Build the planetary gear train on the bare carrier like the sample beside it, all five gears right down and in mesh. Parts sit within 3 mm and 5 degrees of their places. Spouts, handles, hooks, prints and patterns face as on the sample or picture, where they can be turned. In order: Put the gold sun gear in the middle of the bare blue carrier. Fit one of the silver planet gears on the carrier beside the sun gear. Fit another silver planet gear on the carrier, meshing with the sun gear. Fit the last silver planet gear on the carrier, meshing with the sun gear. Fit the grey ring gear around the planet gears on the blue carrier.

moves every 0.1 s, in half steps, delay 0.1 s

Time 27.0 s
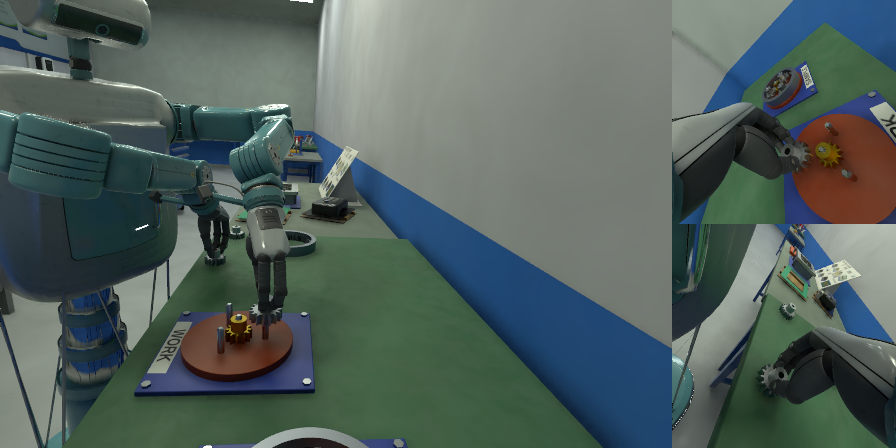C516 R430579454500600500523500597015t515532623i523561625m507563624e414515361 L476566372502600498455502589014t515468624i524439626m506439625e462504466

L500528500
L500522500
L500520500
L500516500
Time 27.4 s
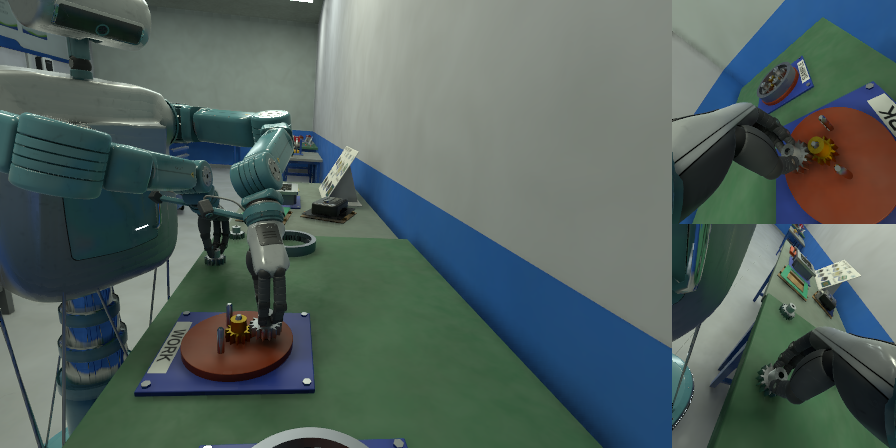C516 R430579454500600500523500597015t515532623i523561625m507563624e414515361 L476572372502600498455502589014t515468624i524439626m506439625e462507465

L500510500t501483494i498511496
Rm498486493
hold
hold
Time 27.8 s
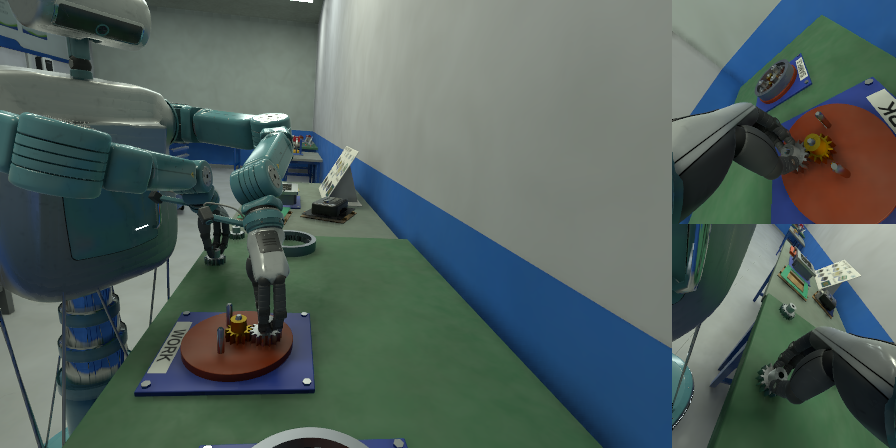C516 R430579455500600500523500597015t515532623i523561625m506562624e414515361 L476574372502600498455502589014t515468624i524439626m506439625e461508465

L500502502t501491497i499506498m500504498
Rt503525490i498487495 Lt500499500i500499500m500500501
Lt500501500m500499500
Lt500501500i500498500m500498500
Lt500502500i500498500m500498500
Lt500503500i500498500m500497500
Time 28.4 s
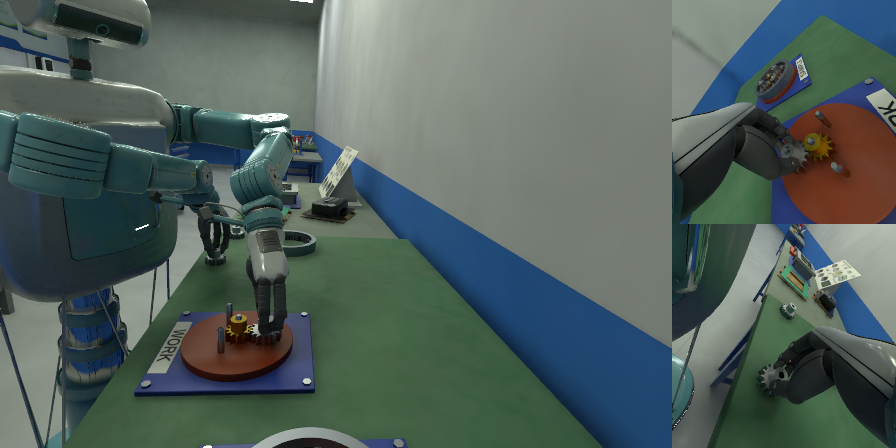C516 R430579455500600500523500597014t515532623i523561625m505562624e414515361 L476574372502600498455502589019t515471624i524436626m506437625e462508465

Rt503526489 L500500500t500506500i499494500m500493500
Lt500504500m500495499
Li500497500m500497500
hold
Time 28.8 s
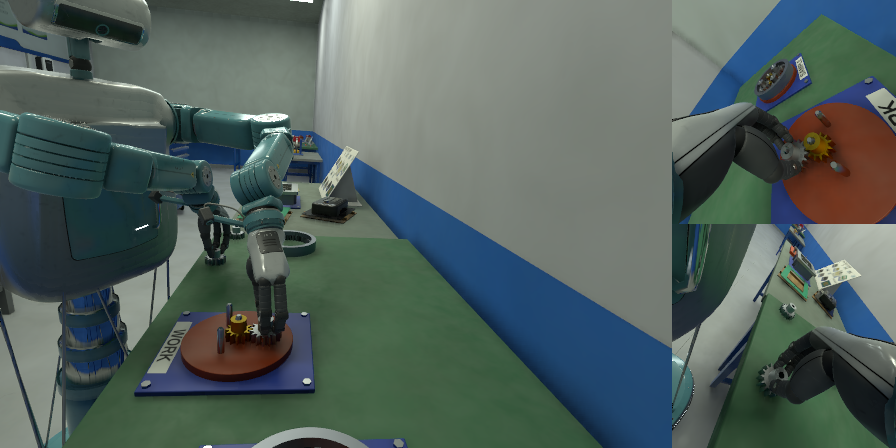C516 R430579455500600500523500597014t515532623i523561625m505562624e414515361 L476574372502600498455502589029t515475624i524431626m506431625e462508465

L500492498
L500478498
R500492500 L501458504t500501501i500499500m500499500e503468506
R500478500 L502438512
